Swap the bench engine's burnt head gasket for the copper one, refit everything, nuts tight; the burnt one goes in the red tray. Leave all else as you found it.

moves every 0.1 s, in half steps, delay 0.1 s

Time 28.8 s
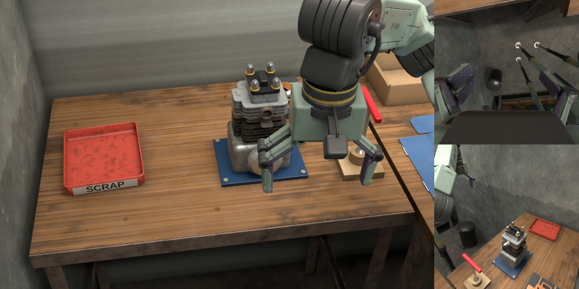C541 R532634382500600500600500499120e582616443

hold
B500502501
B499506504
B497512508
B495518512
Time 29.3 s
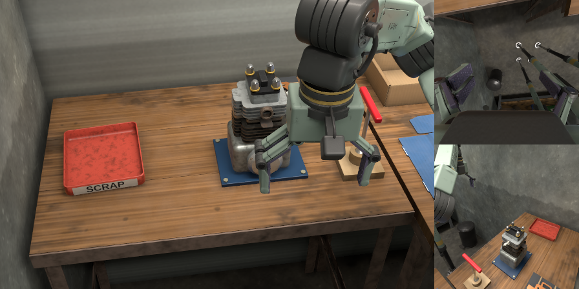C541 R530634381500600500600500500120e581616443

B494524515
B493529519
B491533522
B490536524
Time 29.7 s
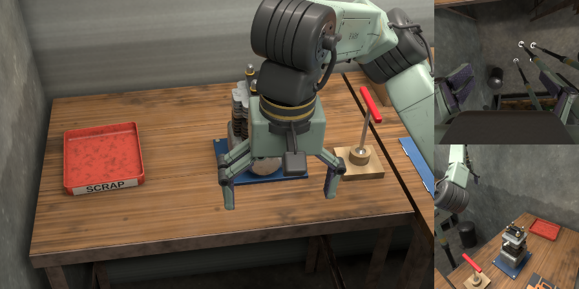C541 R516634374500600500600500505120e566616438

B490539525
B489541527
B489541527
B489541527
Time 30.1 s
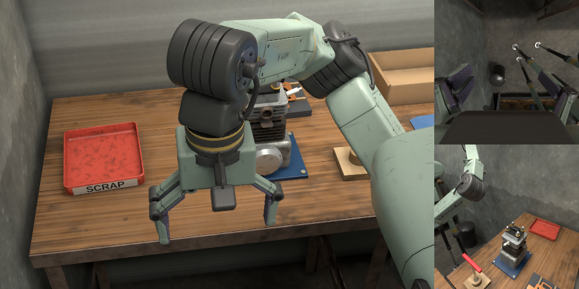C541 R495634361500600500599500512120e541616430

B489541527
B490539526
B490537524
B491533521
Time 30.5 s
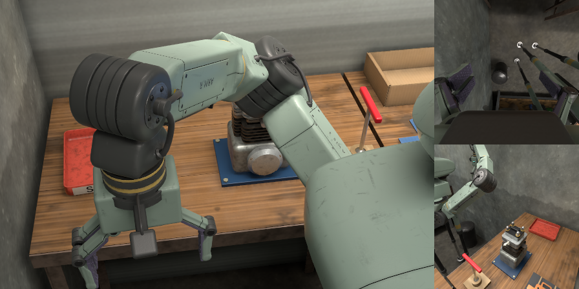C541 R476634347500600500598500520120e516616418

B493528518
B495523516
B496519513
B497512508
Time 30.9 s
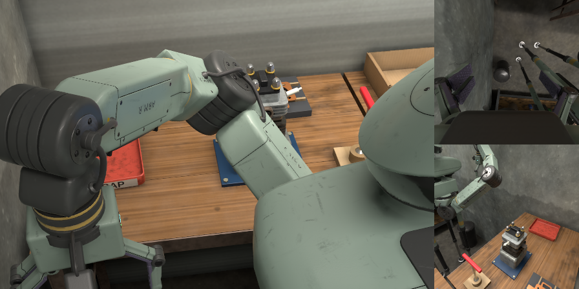C541 R463634336500600500597500525120e498616409

B498506504
hold
hold
hold
